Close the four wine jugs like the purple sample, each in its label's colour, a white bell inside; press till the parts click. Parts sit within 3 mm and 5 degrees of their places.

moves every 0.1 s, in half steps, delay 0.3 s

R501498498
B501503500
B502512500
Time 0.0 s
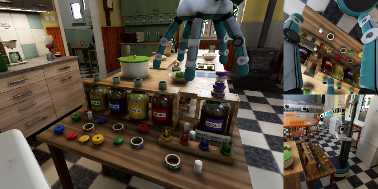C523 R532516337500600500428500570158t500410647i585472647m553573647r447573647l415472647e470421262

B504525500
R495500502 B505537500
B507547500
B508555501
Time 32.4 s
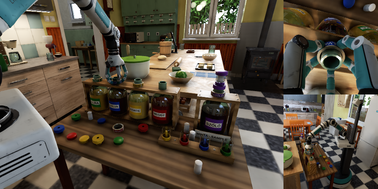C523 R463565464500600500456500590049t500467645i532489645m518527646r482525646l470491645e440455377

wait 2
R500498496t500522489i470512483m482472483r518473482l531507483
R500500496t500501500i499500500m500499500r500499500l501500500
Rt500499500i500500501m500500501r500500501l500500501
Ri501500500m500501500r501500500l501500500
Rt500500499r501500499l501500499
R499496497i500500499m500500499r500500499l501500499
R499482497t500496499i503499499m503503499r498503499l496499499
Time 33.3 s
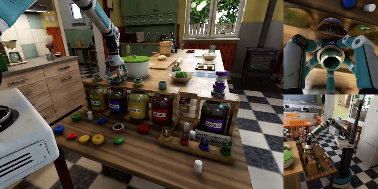C523 R463565464500600500456500590053t500464646i534488646m520529647r480527647l467490647e440454376

R500462496t500490501i509498500m507508500r493510500l490496500
R498438488t500487501i512497500m508510500r492511500l487495500
R497428477t500493501i508498501m505506500r494508500l491497500
R490438448500506500500l496499500
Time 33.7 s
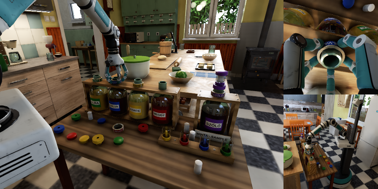C523 R463563464500600500456500590058t500462645i536488645m521531646r479529646l465489646e440454376

R481460418500510500500m501500500r499501500
R479486404500516500500i499500500
R481512402500518500500i499500500
R487540409497518501500
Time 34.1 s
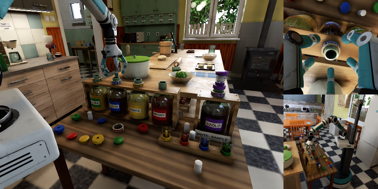C523 R461550456500600501459500591078t500453646i545485646m527538646r472538646l455486646e438445368

R494560419497516501500
R501576433500512500500
R509584445500508500500
R515590454500506500500
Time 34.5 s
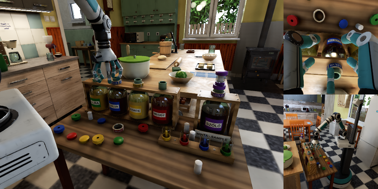C523 R457555436500600500471500596078t500453646i545485646m528538646r472538646l455486646e435435356

R519594462500506500500
R520594469
R524592475
R524586480
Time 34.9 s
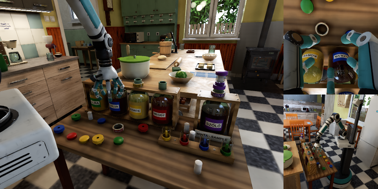C523 R460575425500600500477500597078t500453646i545485646m528538646r472538646l455486646e437437357

R522574484
R516556487
R510538491
R507518494
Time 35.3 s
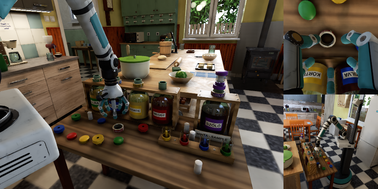C523 R465595421500600500478500598078t500453646i545485646m528538646r472538646l455486646e444446367

hold
hold
hold
R499520497500502500500t500501500i499500500m499499500r501499500l501500500
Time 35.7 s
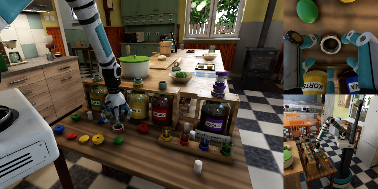C523 R467602419500600500478500598078t500453646i545485646m528538646r472538646l455486646e447451371

R499542497t500504500i496501500m497497500r503497500l504501500
R499552497
R501546498t500504500i496502500m497497500r502496500l504501500
R501532498t500504500i496502500m498497500r502496500l504501500
R499518497t500504500i496501500m498497500r502496500l504501500
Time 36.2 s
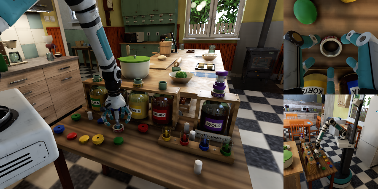C523 R467607419500600500479500598076t500454646i544486646m527537646r473537646l456486646e448455374

Rt500504500i496501500m498497500r502497500l504501500
R501500498t500504500i496501500m498497500r503497500l504501500
Rt500504500i496501500m498497500r503497500
Rt500504500i496501500m498497500r502497500l503501500
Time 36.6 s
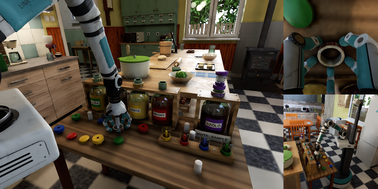C523 R467615419500600500479500598065t500459646i539488646m524533646r476533646l461487646e450460377

Rt500504500i496501500m498497500r502497500l503501500
Rt500504500i496501500m498497500r502497500l503501500
R499494497t500499500i501500500m501501500r500501500l503501500
R501478498i501500500m501501500l504501500
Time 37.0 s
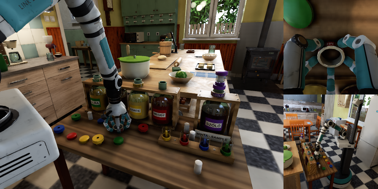C523 R467615419500600500479500598056t500465646i534489646m521530646r479529646l465489646e450460378

R505460498t500508497i488504496m494491496r507491496l509503497
R515438496500502500500t500526488i465511481m479471482r521471482l531510482
R527420494500504500500t500539476i451516461m470458463r530459463l546515463
R537406496500510500500t500541471i448516453m468456455r532457455l549516455
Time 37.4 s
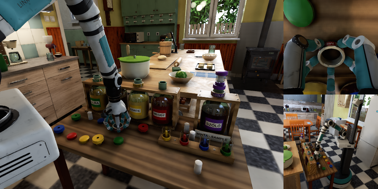C523 R467612419500600500479500598057t500464646i534489647m522530646r479530646l468489646e449459377

R544400495500518500500t500540472m469457456r532458456l548516457
R551400498500526500500
R556404502499530502500
R562408507499532502500
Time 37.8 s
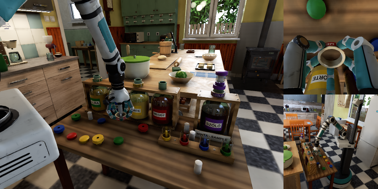C523 R473594419500600500485500599050t500469645i532491646m520528645r480526645l471490645e449449368

R568410510500534500500
R572416514498532499500
R574420519498530499500
R578426525500526500500
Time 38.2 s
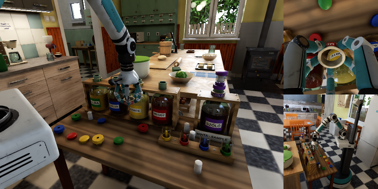C523 R486573420500600501508500600050t500469645i532491646m520528645r480526645l471490645e449440357

R581430529501522498500
R584436532500516500500
R583438534500510500500
R575446533501506498500
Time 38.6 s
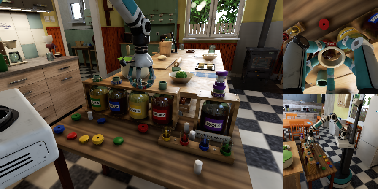C523 R503556425500600500529500596050t500469645i532491646m520528645r480526645l471490645e453439354

R565454531t500539473i448514454m468457456r533459456l547516458
R550464522
R535474515
R517486505
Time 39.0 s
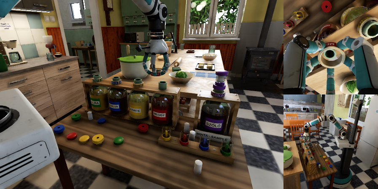C523 R520544433500600500536500593050t500469645i532491646m520528645r480526645l471490645e460445357

hold
R501498498
hold
hold
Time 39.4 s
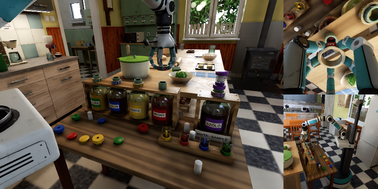C523 R527540436500600500536500593050t500469645i532491646m520528645r480527645l471491645e464450360

R500518496
R500538496
R500546496
R502544496
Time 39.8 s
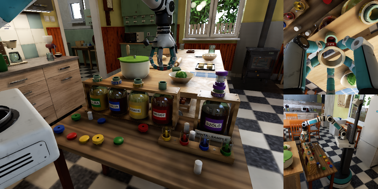C523 R527540436501600500536500593050t500469645i532491646m520528645r480527645l471491645e464450360

R500544496
R499544497
R499540497
R499536497i448513453l547516459
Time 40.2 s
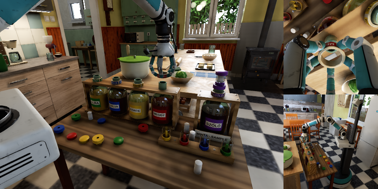C523 R527550436500600500536500593050t500469645i532491646m520528645r480527645l471491645e465452361

R502534496
R500532496
R499524497
R499516497
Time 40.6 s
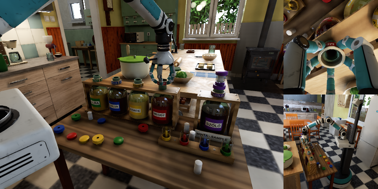C523 R527560436500600500536500593050t500469645i532491646m520528645r481527645l471491645e467455363

R501506498
hold
hold
hold
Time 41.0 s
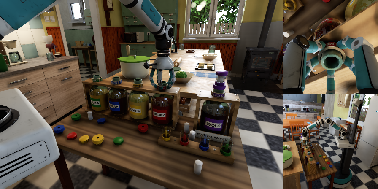C523 R527565436500600500536500593050t500469645i532491646m520528645r481527645l471491645e468458365

R499498497t500522489i467508482m480474483r521475483l528510484
R499500497t500501500i499500500m500499500r500499500l501500500
Rt500499500i500500501m500500501r500500501l500500501
Ri500500499m500500499r500500499l500500499
Rt500500499i500500499m500500499r501500499l500500499
R502496496t500500499r500500499
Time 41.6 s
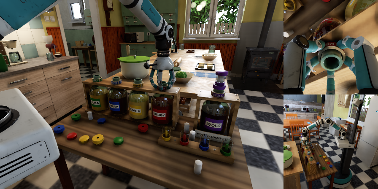C523 R527565436501600500536500593053t500467646i533490646m521529646r480528646l469490645e468458365

R502480496t500496500i504499500m502503500r498503500l496499500
R497460497t500492500i507497500m504505500r496505500l492497500
R483440495t500492501m504505501r496505501l492497501
R466432492t500496501i503498500m502502501r498503501l495498501
R436442487499498502500
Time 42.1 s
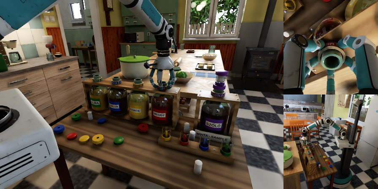C523 R527564436500600500536500593057t500465645i535490646m522530646r478530646l467490645e468457364

R406462485499494502500m499500500
R393480486500490500500
R389492489500484500500
R388504491499480502500
